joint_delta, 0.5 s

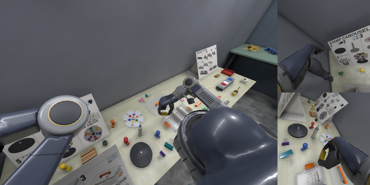R joints 104 68 -87 95 106 -85 -60, 320 -395 139, -13 10 -99, 61 79 0, 23, tips 15 19 124, 15 70 125, 6 44 66, -10 42 59, -22 41 54. L joints -36 99 57 113 -79 -97 -55, 433 318 374, 0 1 -100, -94 -34 0, 96, tips 15 12 123, 21 -106 124, 4 -106 125, -13 -107 122, -28 -104 102. Torso joints 601. Base. Camera 101 -49 668, 60 -42 -68, -57 -82 0

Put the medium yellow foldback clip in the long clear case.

R526254745479236339552485t501508499i501493498m500500500r500500499l500500500 L500500500501500500500500 B500500500
